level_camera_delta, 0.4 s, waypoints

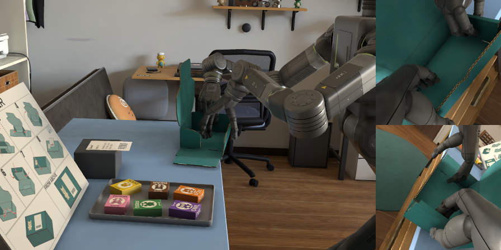R 104 441 1594, 0 100 -3, -14 -3 -99, 4, tips 14 35 124, 23 55 124, 5 54 123, -11 43 56, -22 42 51. L 121 434 1423, 12 99 -7, 87 -14 -47, 76, tips 15 -3 126, 21 -93 126, 4 -95 125, -12 -97 122, -28 -97 106. Base. Camera 1341, 1 27 96, 100 -3 0

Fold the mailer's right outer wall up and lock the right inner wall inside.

R500501500500500500496t502519493i498492496m500495498r501500501l500500500 L497524517500500500501t500499499i500501500m500503500r500504500l500503501 B500500500
